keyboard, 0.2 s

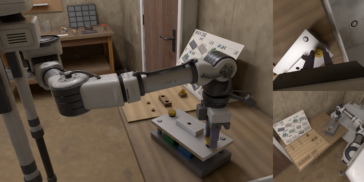R 195 416 523, 0 100 0, 1 0 -100, 27. Base. Camera 519, -2 43 90, 100 5 0

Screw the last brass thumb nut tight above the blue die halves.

> e25 x27
